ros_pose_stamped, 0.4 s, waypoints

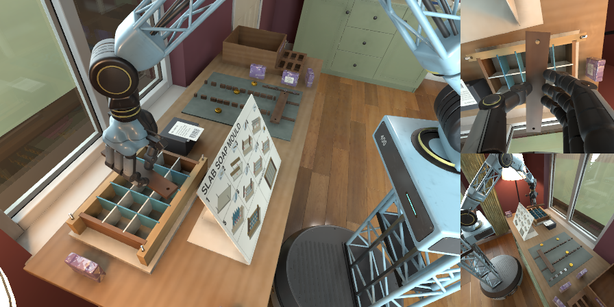R 800 91 208, 1 0 -100, 46 89 1, 18, tips 0 -22 176, 30 19 178, 0 19 178, -30 19 178. Base. Camera 549 500 726, 4 -70 -72, -99 -12 6
pose: {position: {x: 0.8002, y: 0.0910, z: 0.2076}, orientation: {x: 0.237, y: 0.971, z: 0.003, w: 0.006}}
gripper: {position: 0.0177}
thumb: {thumb_x: 0.0000, thumb_y: -0.0217, thumb_z: 0.1760}
index: {index_x: 0.0303, index_y: 0.0192, index_z: 0.1784}
middle: {middle_x: 0.0000, middle_y: 0.0193, middle_z: 0.1784}
ring: {ring_x: -0.0303, ring_y: 0.0194, ring_z: 0.1784}
base: {forward: 0.0000, left: 0.0000, turn_left: 0.000}

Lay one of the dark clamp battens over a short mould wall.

pose: {position: {x: 0.8362, y: 0.2076, z: 0.2021}, orientation: {x: 0.157, y: 0.988, z: 0.004, w: 0.007}}
gripper: {position: 0.0031}
thumb: {thumb_x: 0.0000, thumb_y: 0.0062, thumb_z: 0.1621}
index: {index_x: 0.0303, index_y: 0.0033, index_z: 0.1724}
middle: {middle_x: 0.0000, middle_y: 0.0044, middle_z: 0.1724}
ring: {ring_x: -0.0303, ring_y: 0.0035, ring_z: 0.1725}
